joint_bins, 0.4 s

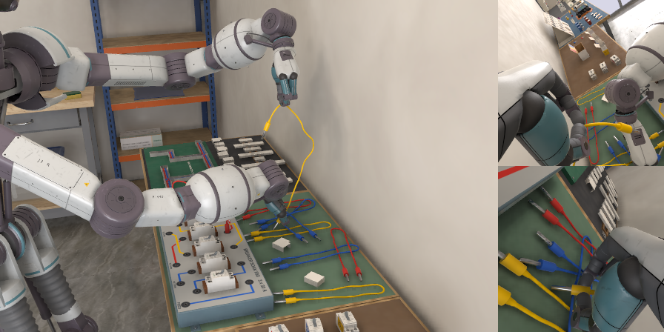R joints 63 -4 -65 53 81 -55 -86, 719 316 30, 35 22 -91, -44 90 5, 0, tips 24 43 132, 27 70 135, 9 54 84. L joints 75 53 -45 85 97 -84 -35, 721 340 399, 1 -3 -100, -47 88 -3, 0, tips 24 -48 134, 28 -64 136, 9 -56 78. Torso joints 568. Base. Camera 1005 -1167 843, -24 89 -38, 97 24 -4

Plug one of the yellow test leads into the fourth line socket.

150 143 102 155 147 137 152 0 128 128 128 128 128 128 128 128 126 128 128 128 132 127 129 132 0 128 128 128 128 128 128 128 128 128 128 128 128 128
